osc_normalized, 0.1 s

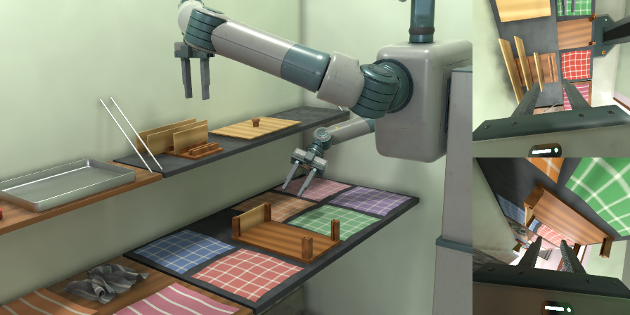R 545 -101 146, -2 82 -57, -91 -25 -33, 49. L 692 204 528, -1 0 -100, -100 -2 1, 62. Base. Camera -551 1476 816, 63 -73 -27, -77 -64 -4

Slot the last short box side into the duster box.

[-0.009, -0.052, 0.007, -0.061, -0.050, 0.070, 0.23, 0.027, -0.007, -0.035, 0.000, 0.000, 0.000, 0.11, 0.000, 0.000, 0.000]
